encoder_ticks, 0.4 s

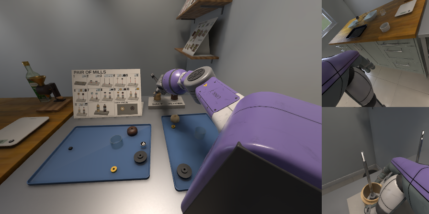R joints -56 125 47 41 75 -32 116, 645 -667 985, 64 -1 -76, -2 -100 -1, 32, tips 15 15 124, 15 80 125, 7 44 63, -10 43 56. L joints 13 67 66 113 81 -108 1, 328 498 1136, 0 0 -100, -100 0 0, 96, tips 15 12 123, 21 -106 124, 4 -106 125, -13 -107 122. Torso joints 433. Base. Head -52 31. Camera 141 -71 1340, 53 -67 -51, -78 -62 0
1406,3469,2586,2511,2901,1688,3367,32,15,15,124,15,80,125,7,44,63,-10,43,56,2195,2806,2796,3328,2970,820,2061,96,15,12,123,21,-106,124,4,-106,125,-13,-107,122,433,0,0,2048,1462,2399

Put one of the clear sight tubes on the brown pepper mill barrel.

1442,3445,2573,2559,2868,1674,3390,46,15,6,124,15,89,125,7,44,69,-10,40,62,2195,2806,2796,3329,2970,820,2061,96,15,12,123,21,-106,124,4,-106,125,-13,-107,122,433,0,0,2048,1463,2399
